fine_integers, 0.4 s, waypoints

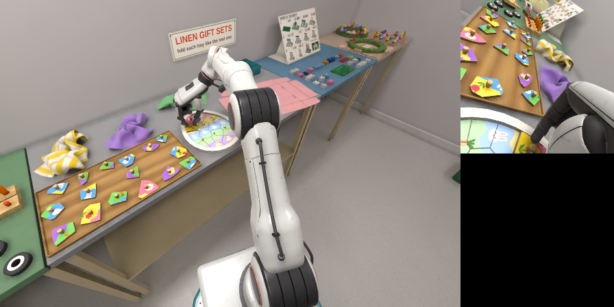R 724 86 42, 1 6 -100, 4 100 6, 6, tips 21 48 176, 22 85 178, 9 64 90, -14 61 81, -31 59 73. Base. Camera 18 131 583, 64 -21 -74, -31 -95 0
72350,8649,4238,641,31351,913,569,2102,4783,17623,2210,8549,17806,940,6414,9003,-1415,6117,8053,-3143,5945,7299,0,0,0

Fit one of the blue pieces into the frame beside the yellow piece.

72185,9121,6562,637,31347,911,590,2120,4761,17622,2210,8649,17806,849,6147,10341,-1406,5731,9328,-3009,5603,8404,3,-1,2
